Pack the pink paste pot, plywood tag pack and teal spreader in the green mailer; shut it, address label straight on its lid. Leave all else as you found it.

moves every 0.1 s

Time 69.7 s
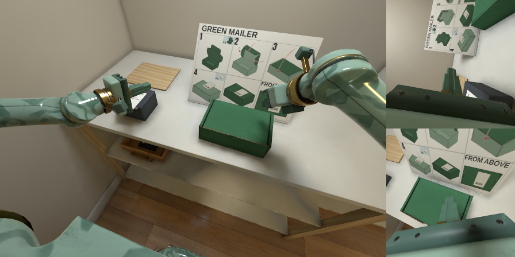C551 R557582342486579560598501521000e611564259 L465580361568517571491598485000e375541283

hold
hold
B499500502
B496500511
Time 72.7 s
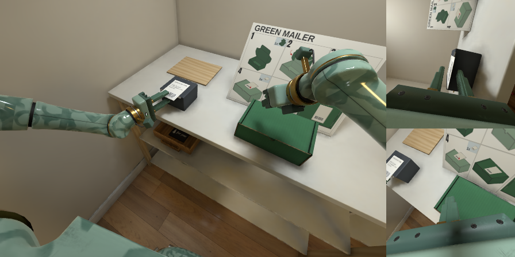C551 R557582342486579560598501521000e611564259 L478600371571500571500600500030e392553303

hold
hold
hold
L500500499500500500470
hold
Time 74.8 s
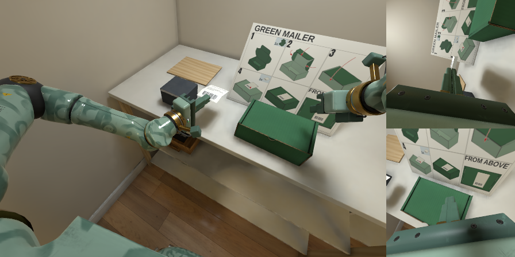C551 R590582334499579562600500501000e625562241 L518586351571500571500600501000e410556315

L547501479
L547501479
L547501479
L547501479
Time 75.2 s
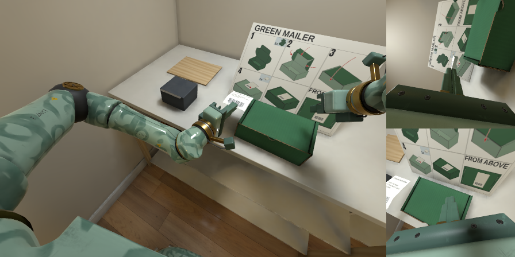C551 R590581334500579562600500501000e625562241 L539587342571499571500600501000e430563320

L547502478
L547503479e549513496
L546502479e549511493
L543502480499500500500e545510490
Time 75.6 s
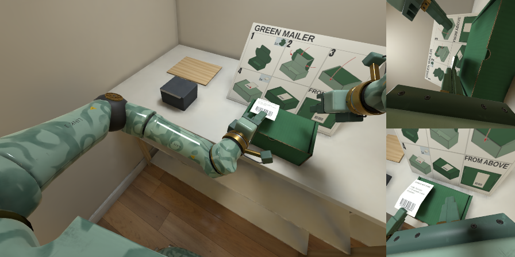C551 R590582334500579562600500501000e625562241 L559588333571499571500600501000e452569318

L535502483
L525501488500500500500
L512501494
hold
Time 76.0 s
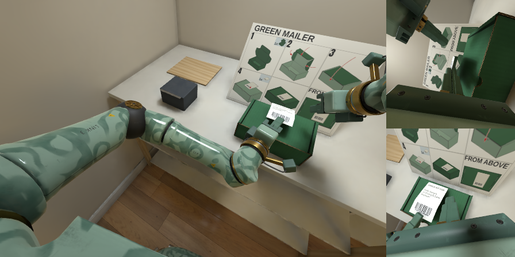C551 R590582334499579562600500501000e625562241 L568589329570500571500600500000e463572314

hold
hold
hold
R493505508 L501507497500501500500
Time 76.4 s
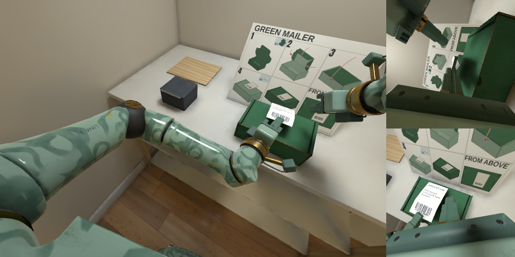C551 R590582335500579562600500501000e625562241 L568589329571500571500600500000e463572315

R486512516 L502514494500502500500
R482515521 L501514496500502500500
R481516521 L500511498
R483516519 L500506498
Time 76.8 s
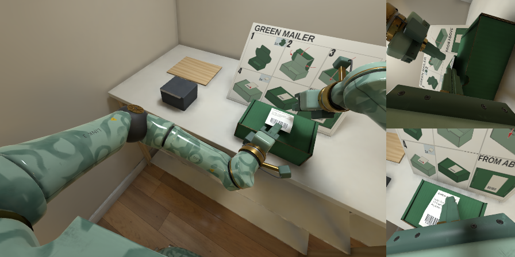C551 R582589344499579561600500501000e618565249 L569595328572500569500600500000e464574313

R486517516
R491518509
R496519503
R499516500
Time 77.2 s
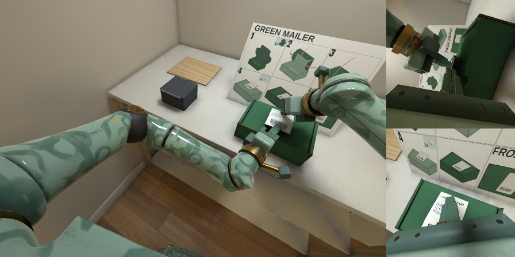C551 R579597348499579562600500501000e614569252 L569595328572500569500600500000e464574313

R500510500
R500505499
hold
hold
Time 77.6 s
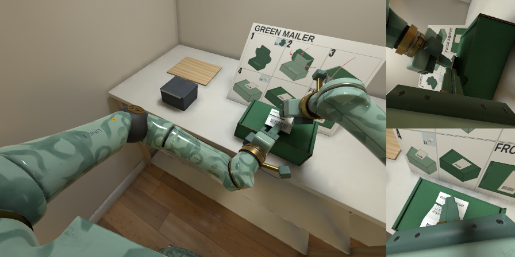C551 R579598348499578562600500501000e614571251 L569595328572500569500600500000e464574313

L499499499501500500514
hold
L500500500500500500500
hold
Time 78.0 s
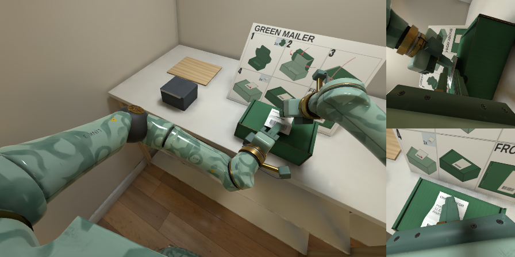C551 R579598348499578562600500501000e614571251 L569595328572500569500600500014e464574313

L498499497
L495498492
L492498485
L488499476499500500500
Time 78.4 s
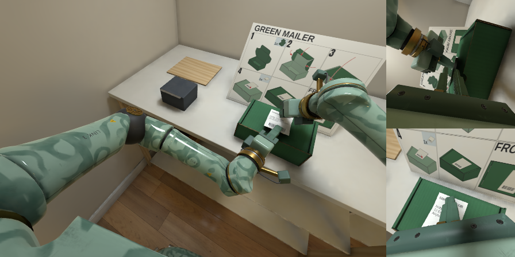C551 R579598347499578562600500501000e614571251 L566595323572500569500600500014e463576313

R501503501499501499500 L488505476496500502500
L495514488492499505500
R501500501 L502519497491499506500
R501495502 L504516502494499505500
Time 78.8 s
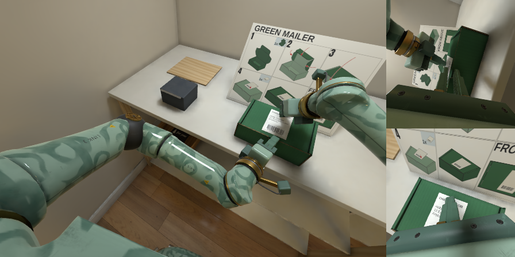C551 R579598348500579561600500500000e614570252 L565601318571512569493599489014e461579311

R502494503 L502510503497500503500
R502498503 L500504501
R502504502
R502507502
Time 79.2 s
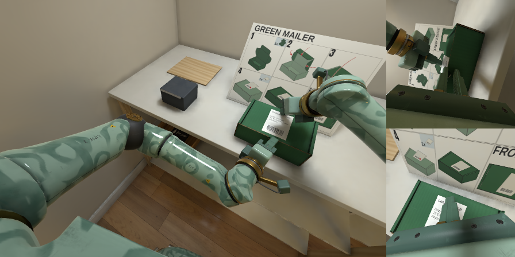C551 R580598349500579561600500500000e613570252 L565603319571515569491599488014e462579311

R498506497
R491506487
R486506479
R483506475
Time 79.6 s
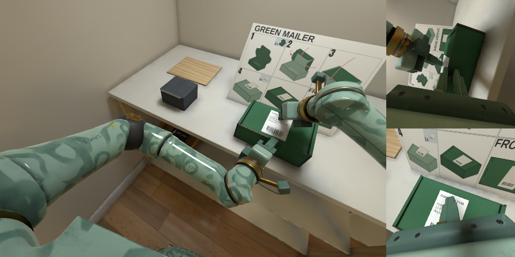C551 R577599344501578562600499500000e615571250 L565603319571515569491599488014e462579311

R483506475
R483506474
R483506474
R483506474
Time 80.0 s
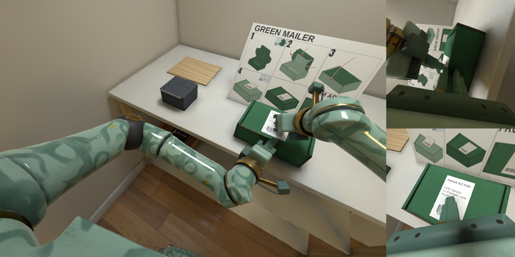C551 R570599334501577564600499500000e616573246 L565603319571515569491599488014e462579311

R485501479
R491491488
R496486495
hold
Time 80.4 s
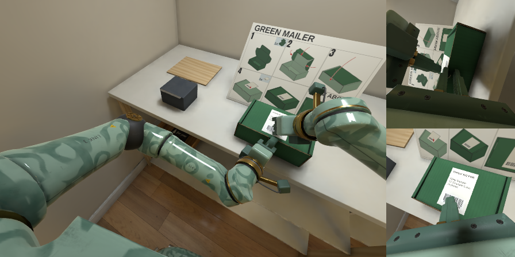C551 R567596329500579562600499500000e617571246 L565602319571515569491599488014e462579311

hold
hold
hold
hold
R502486499500500500540 L489494497499501500540
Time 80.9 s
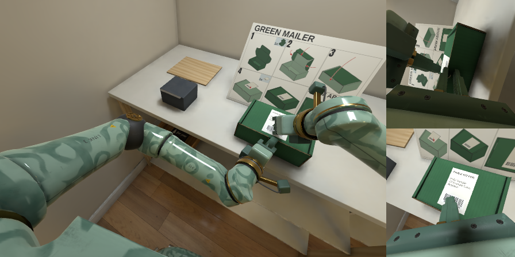C551 R567596329500579561600500500000e617571246 L565603319571515569491599488014e462579311

R506474499500500500540e504489503 L478488496497502500540
R518472496500500500540 L469480504495504501540
R533475493500500500520 L464475512494506502516
R541478491 L463474515493507503500
